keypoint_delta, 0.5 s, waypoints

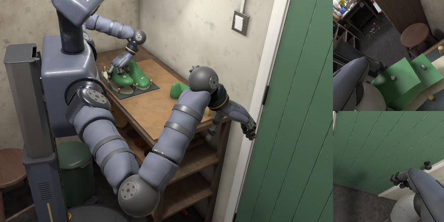R 207 604 769, 0 100 0, 96 0 27, 96, tips 15 -12 123, 21 106 124, 4 106 125, -13 107 122, -28 104 102. L -196 852 1525, 1 100 -1, 84 0 55, 78, tips 15 -2 125, 23 -93 127, 6 -96 125, -10 -42 56, -22 -41 51. Base. Camera 925, 3 57 82, 100 -5 0

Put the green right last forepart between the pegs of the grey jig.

R501500499 L497502504487501492512501509t502468497i499510502m500518499r500500500l500500500
